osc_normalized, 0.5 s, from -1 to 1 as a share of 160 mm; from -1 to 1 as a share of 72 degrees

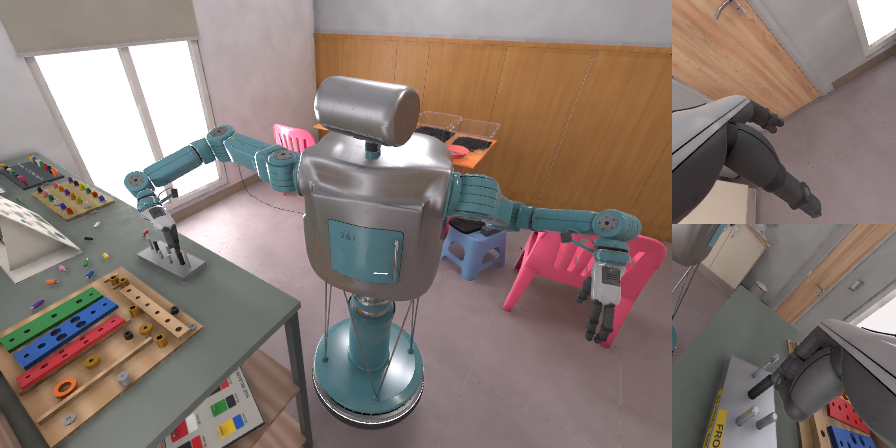R 261 -540 73, 16 24 -96, 50 82 29, 0, tips 21 44 80, 17 47 124, 6 44 74. L 144 541 50, 0 0 -100, -100 0 0, 96, tips 15 12 123, 21 -106 124, 4 -106 125. Base. Camera 832 165 676, -78 -28 -56, -33 94 -1

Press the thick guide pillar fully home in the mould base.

[-0.003, 0.003, 0.027, -0.017, 0.016, -0.001, 1.00, 0.000, 0.000, 0.000, -0.004, 0.007, 0.003, 0.000, 0.000, 0.000, 0.000, 0.000, 0.000, 0.000, 0.000, 0.000, -1.00, 0.000, 0.000, 0.000, 0.000, 0.000, 0.000, 0.000, 0.000, 0.000, 0.000, 0.000, 0.000]
